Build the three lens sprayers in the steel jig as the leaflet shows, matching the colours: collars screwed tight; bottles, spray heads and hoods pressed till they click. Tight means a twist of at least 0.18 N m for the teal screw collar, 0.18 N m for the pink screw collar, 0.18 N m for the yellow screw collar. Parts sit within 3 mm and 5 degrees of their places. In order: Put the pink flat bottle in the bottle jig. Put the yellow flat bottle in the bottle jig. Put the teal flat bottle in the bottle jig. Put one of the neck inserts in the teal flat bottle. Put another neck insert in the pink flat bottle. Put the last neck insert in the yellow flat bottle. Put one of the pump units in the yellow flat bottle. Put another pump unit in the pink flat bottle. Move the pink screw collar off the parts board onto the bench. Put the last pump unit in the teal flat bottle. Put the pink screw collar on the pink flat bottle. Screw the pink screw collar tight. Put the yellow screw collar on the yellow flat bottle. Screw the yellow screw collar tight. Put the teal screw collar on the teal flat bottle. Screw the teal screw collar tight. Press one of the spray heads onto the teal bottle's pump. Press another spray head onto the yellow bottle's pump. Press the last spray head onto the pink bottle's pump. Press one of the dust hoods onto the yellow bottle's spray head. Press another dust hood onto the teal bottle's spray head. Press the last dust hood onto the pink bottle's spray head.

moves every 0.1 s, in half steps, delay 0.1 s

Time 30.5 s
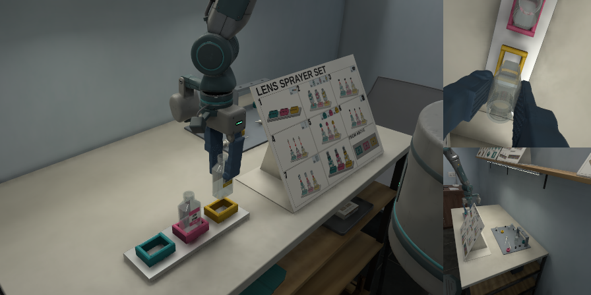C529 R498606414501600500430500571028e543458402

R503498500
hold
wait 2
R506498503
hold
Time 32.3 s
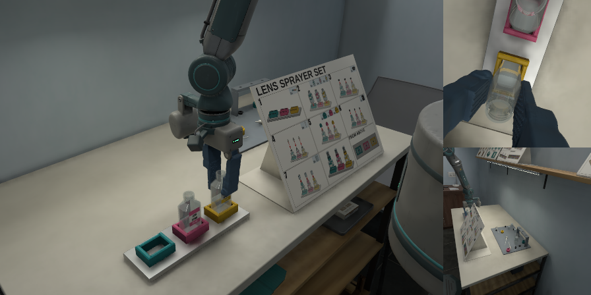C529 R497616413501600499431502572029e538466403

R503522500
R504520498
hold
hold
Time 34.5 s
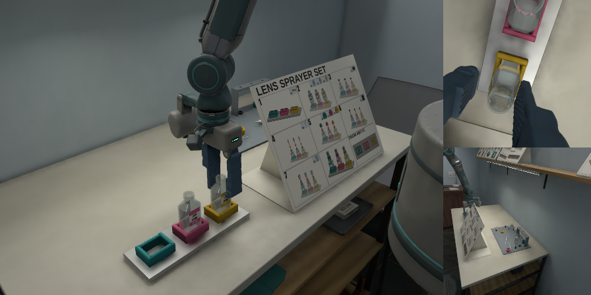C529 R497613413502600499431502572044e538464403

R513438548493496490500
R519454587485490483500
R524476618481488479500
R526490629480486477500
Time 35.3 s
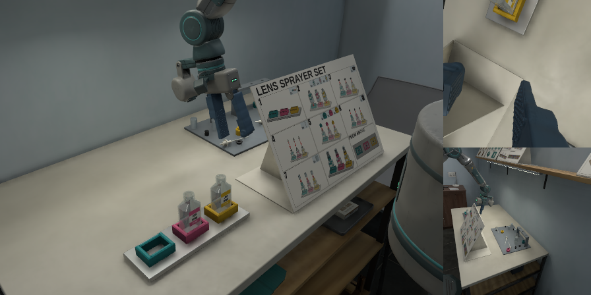C529 R503600448521596483423527558058e546468426

R523496635509458528500
R524496635517450539500
R527494634520448539500
R533492633518454530500
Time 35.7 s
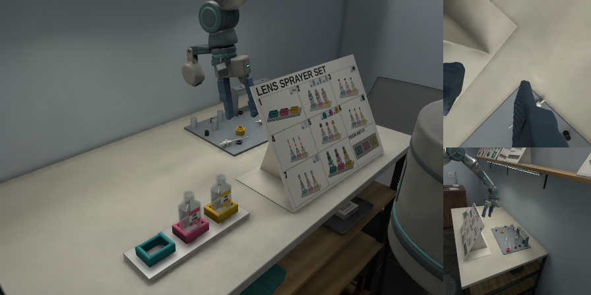C529 R507599476509599490407512535058e554469438

R538492633513464517500
R540492631507470507500
R546492627502474498500
R547490624499476494500
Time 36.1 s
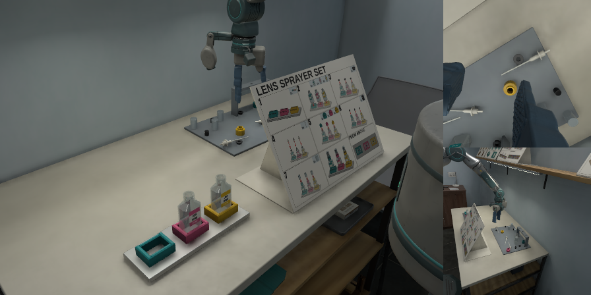C529 R515598506497600498400497506058e564474452

R549490624500476494500
R550490624502472496500
R549490622504468498500
R545492615504466500500
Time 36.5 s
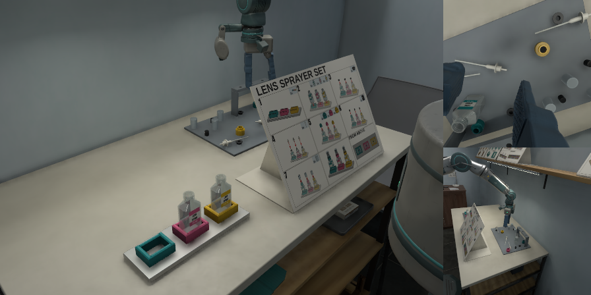C529 R524597529500600497401500490058e569484461

R536492591504470501500
R525494563504478501500
R513494535504486501500
R506496514
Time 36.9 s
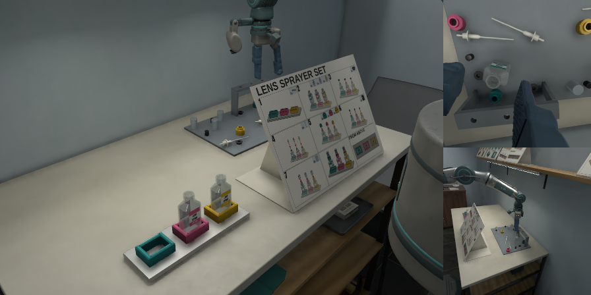C529 R531595548500600499405500469058e574499469

R503496503502498501500
R501498498
hold
hold
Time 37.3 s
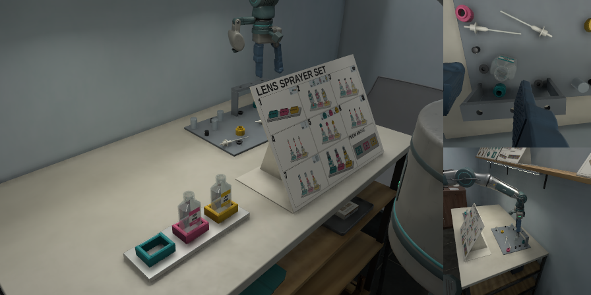C529 R532595551500600500406500467058e574502470

hold
hold
R498496493
R499496491
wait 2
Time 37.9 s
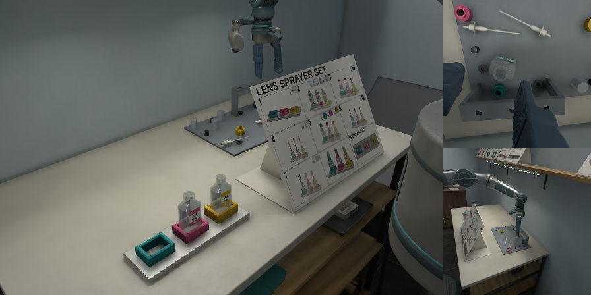C529 R532595551500600500406500467058e574501470

hold
R501516496
R501536496
R501554496500498500500
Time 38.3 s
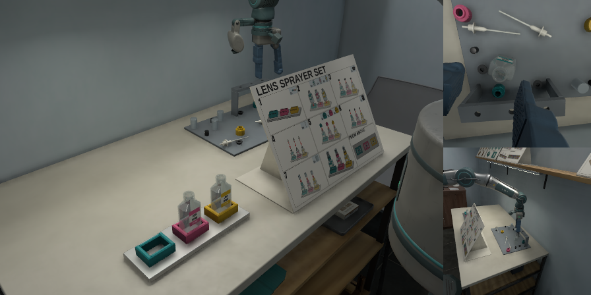C529 R532598550500600500406500467058e574501470

R500556500
R503560497
R501558496
R502552494
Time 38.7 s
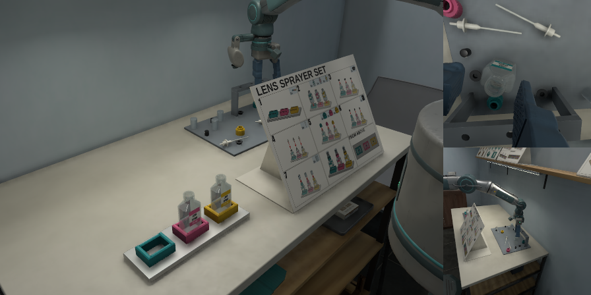C529 R532610551500600499406500466058e574511472

R501546496
R503532497
R505518498
R505504498
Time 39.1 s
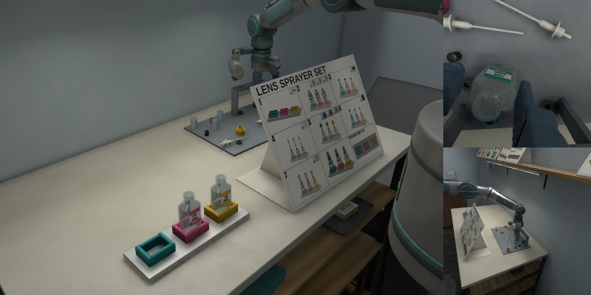C529 R532619551500600499406500466058e573519472

hold
hold
R499496496502500501476
hold
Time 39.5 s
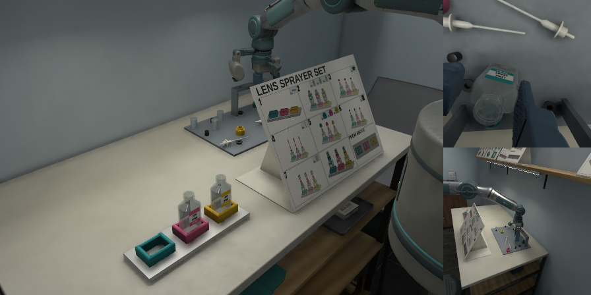C529 R533619551500600500406500466058e574520472

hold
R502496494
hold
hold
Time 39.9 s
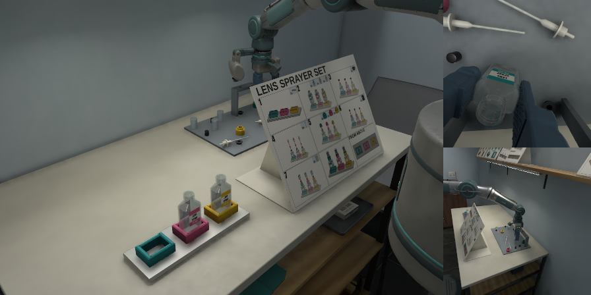C529 R533620551500600500406500466042e574519472

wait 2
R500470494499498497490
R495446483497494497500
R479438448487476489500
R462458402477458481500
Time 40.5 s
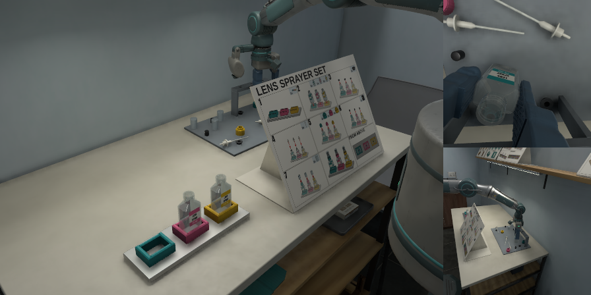C529 R532615551501600500407500464042e573515472

R444476378480456480500
R438486371488464489500
R439490369497474498500
R441492371501484506490
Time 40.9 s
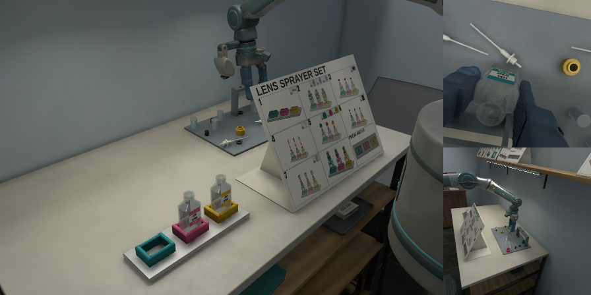C529 R522609530513599490420505441042e563505465

R437492374510492510490
R434494375514496514490
R433494375515496516500
R435494376515498516500
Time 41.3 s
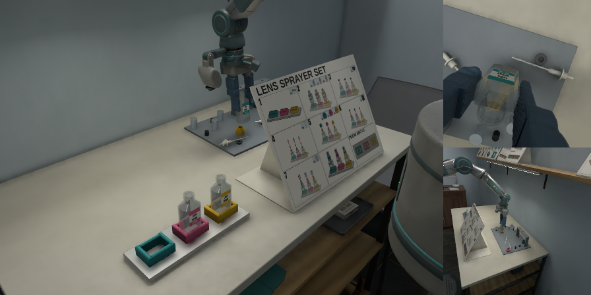C529 R510608505508600497425504434041e556485451

R435494377515498516500
R434494378515498516500
R437492378514498515500
R438492378509498511500
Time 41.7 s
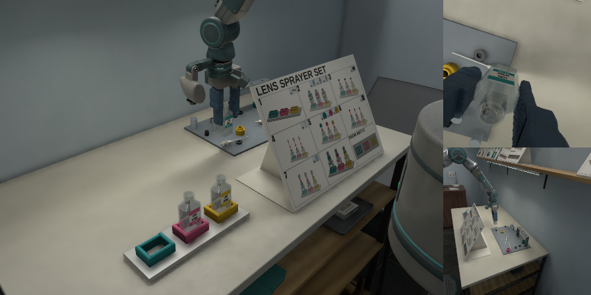C529 R496608480497600509425504434041e549473436

R439494376505498507500
R437494376500498503500
R441494374491496498500
R443494372486496495500
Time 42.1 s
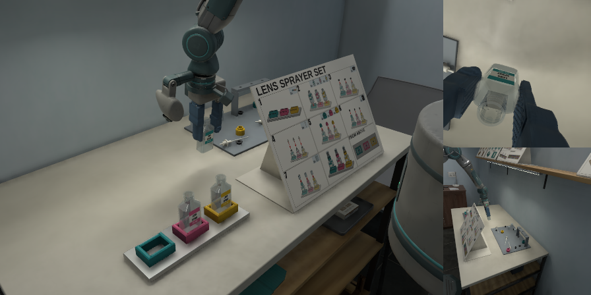C529 R483607455492599514426504433041e542469420

R448494371481496494500
R453494369481496494500
R460494367484496493500
R467496364489498495500
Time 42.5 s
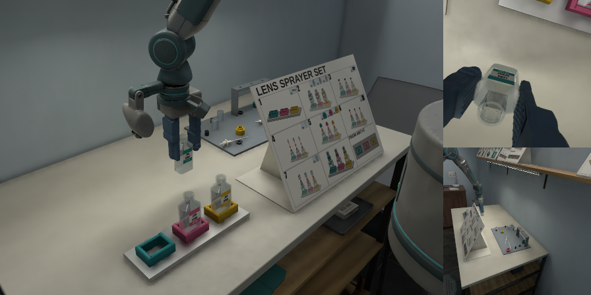C529 R472606429496600504428500431041e535471408

R473494363493498496500
R478494365
R480494366500500500500
R481496373
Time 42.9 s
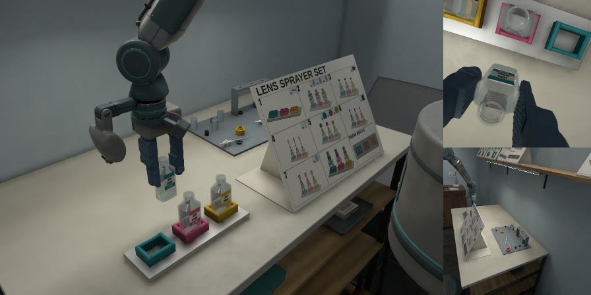C529 R466606401500600499429499430041e531472393

R489496397500500500500
R493496427500498500500
R496496458
R498498479
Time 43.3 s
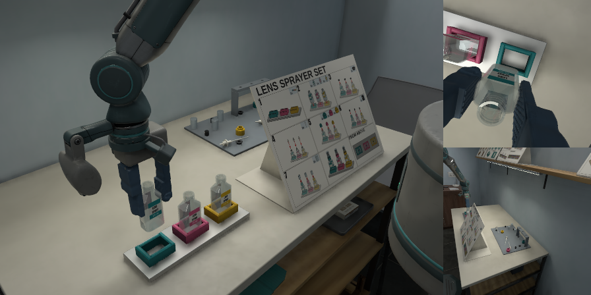C529 R463606380500600501429500430041e530474380

R501498493
hold
hold
hold
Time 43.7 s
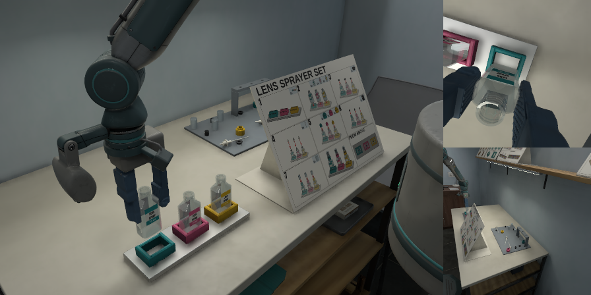C529 R462606377500600500429500430042e530474379

hold
R504496504
R506496506
hold
hold
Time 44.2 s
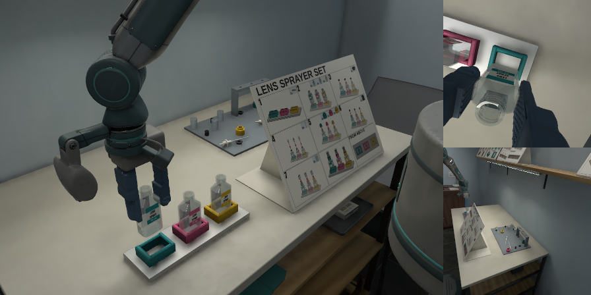C529 R462606378500600500429500430043e530474379

hold
R508514491500502500500
R514530486
R514538489500502500500
R507532496
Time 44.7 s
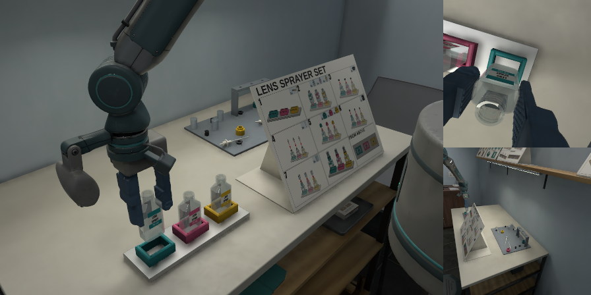C529 R463609376500600500428500430043e529475378

R503528500
R503528500
R503528500
R503530500
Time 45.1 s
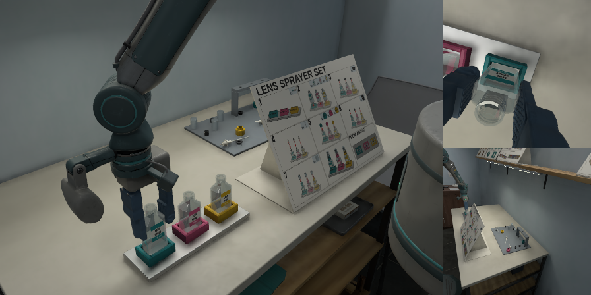C529 R464615376500600500428500431043e527480378

R503524500
R503518500
hold
hold
